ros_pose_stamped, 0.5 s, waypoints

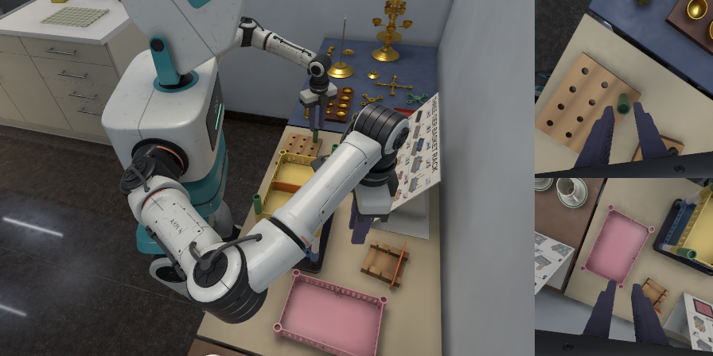R 450 -290 382, 0 0 -100, 0 100 0, 24. L 429 396 96, 0 0 -100, 90 44 0, 29. Base. Camera 316 -692 969, -6 68 -73, 100 3 -5
right_pose: {position: {x: 0.4496, y: -0.2900, z: 0.3820}, orientation: {x: 0.002, y: 1.000, z: 0.001, w: 0.001}}
right_gripper: {position: 0.0237}
left_pose: {position: {x: 0.4291, y: 0.3961, z: 0.0963}, orientation: {x: -0.531, y: -0.847, z: -0.002, w: 0.002}}
left_gripper: {position: 0.0295}
base: {forward: 0.0000, left: 0.0000, turn_left: 0.000}

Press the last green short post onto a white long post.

right_pose: {position: {x: 0.4495, y: -0.2898, z: 0.3821}, orientation: {x: 0.002, y: 1.000, z: 0.001, w: 0.001}}
left_pose: {position: {x: 0.4288, y: 0.3958, z: 0.0473}, orientation: {x: -0.528, y: -0.849, z: -0.002, w: 0.002}}
